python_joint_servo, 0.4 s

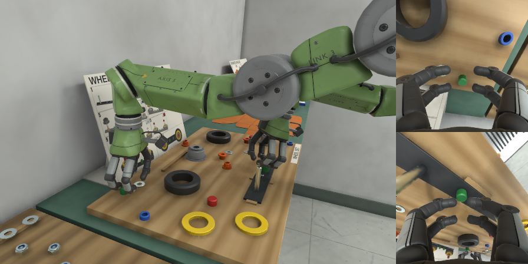R joints -9 -48 44 103 41 -103 -87, 342 -118 49, 22 19 -96, -63 78 1, 16, tips 18 -16 131, 18 16 131, -18 17 131, -18 -17 131. L joints -6 26 24 42 36 -112 -38, 609 139 44, 0 0 -100, -16 99 0, 38, tips 18 27 131, 18 -27 131, -18 -27 131, -18 27 131. Torso joints 751. Base. Camera 246 611 387, 36 -87 -33, -92 -39 4
right.servo_j([-0.160, -0.836, 0.776, 1.803, 0.710, -1.798, -1.525])
right.gripper.move(0.016)
right.move_thumb(0.018, -0.016, 0.131)
right.move_index(0.018, 0.016, 0.131)
right.move_middle(-0.018, 0.017, 0.131)
right.move_ring(-0.018, -0.017, 0.131)
left.servo_j([-0.110, 0.447, 0.414, 0.741, 0.636, -1.949, -0.661])
left.gripper.move(0.038)
left.move_thumb(0.018, 0.027, 0.131)
left.move_index(0.018, -0.027, 0.131)
left.move_middle(-0.018, -0.027, 0.131)
left.move_ring(-0.018, 0.027, 0.131)
torso.move(0.751)
base.move(0.000, 0.000, 0.000)

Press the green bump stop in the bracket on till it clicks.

right.servo_j([-0.277, -0.719, 0.910, 1.567, 0.754, -2.132, -1.238])
right.gripper.move(0.003)
right.move_thumb(0.018, -0.011, 0.131)
right.move_index(0.018, 0.007, 0.131)
right.move_middle(-0.018, 0.009, 0.131)
right.move_ring(-0.018, -0.009, 0.131)
